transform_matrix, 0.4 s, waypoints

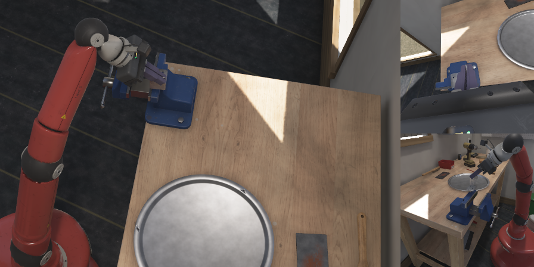R 522 28 1086, 54 -46 -70, -67 -74 -3, 2. Camera -5 -658 2435, 34 33 -88, 79 -60 8
matrix: 0.504 -0.672 0.542 0.522 -0.488 -0.740 -0.463 0.028 0.713 -0.031 -0.701 1.086; gripper: 0.002

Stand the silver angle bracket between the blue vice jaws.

matrix: 0.499 -0.707 0.501 0.512 -0.495 -0.707 -0.505 0.088 0.711 0.004 -0.703 1.072; gripper: 0.000
